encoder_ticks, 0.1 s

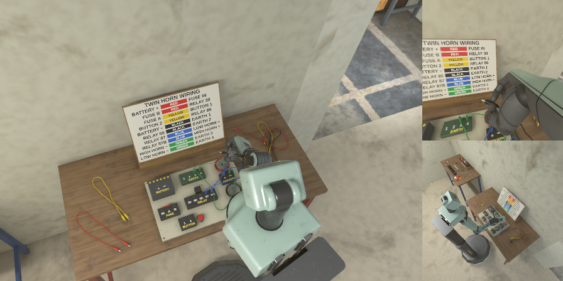R joints 49 8 138 30 -104 24, 475 -224 265, 36 38 -85, 73 -68 1, 0, tips 23 43 129, 26 66 130, 8 54 76, -13 51 67. Torso joints 690. Base. Camera -137 315 1574, 45 -33 -83, -56 -83 3
2602,2144,3615,2386,860,2316,0,23,43,129,26,66,130,8,54,76,-13,51,67,690,0,0,2048

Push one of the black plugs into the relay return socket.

2504,2117,3636,2247,831,2214,0,24,51,125,27,58,125,8,54,76,-14,51,67,690,0,0,2048
